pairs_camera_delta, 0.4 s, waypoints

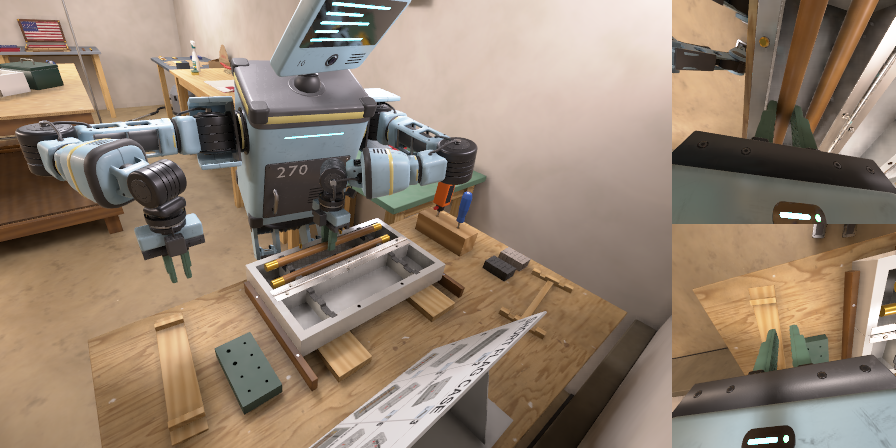R -326 104 698, -6 85 53, 81 -27 52, 17. L -22 55 943, -8 85 53, 59 47 -66, 21. Base. Camera 643, 6 -84 -54

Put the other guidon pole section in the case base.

R: position x=+0 y=+0 z=+0 | L: position x=-1 y=+12 z=+7 rotation rx=-0.1 ry=-0.1 rz=+0.2 grip=-20 | base forward=+0 left=+0 turn_left=+0.0
